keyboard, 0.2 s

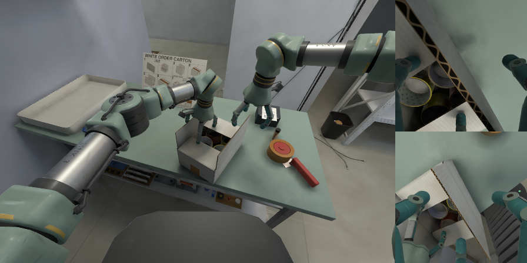R 188 391 443, -6 100 3, -8 3 -100, 99, tips 0 -58 147, 50 29 147, -50 29 147. L 9 504 502, -11 99 8, -80 -13 59, 128, tips 0 73 147, 61 -37 147, -63 -36 146. Base. Head 0 46. Camera 633, 0 72 69, 100 0 0

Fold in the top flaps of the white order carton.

R> d8 f20 s31 e1 L> index 1 0 0
